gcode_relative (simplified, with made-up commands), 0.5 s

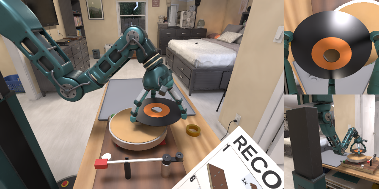R 523 -72 134, 2 0 -100, -86 50 -1, 148, tips 0 -93 147, 81 47 146, -81 47 147. Base. Camera 445 -495 423, 6 88 -47, 100 -7 -1

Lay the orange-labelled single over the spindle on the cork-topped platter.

G91 G1 X-53.2 Y-6.0 Z-16.3 A-0.1 B0.0 C-4.2 S147.8
M100 (thumb) 0.0 1.5 1.2
M100 (index) 1.3 -0.4 0.1
M100 (middle) -1.0 -1.0 0.0
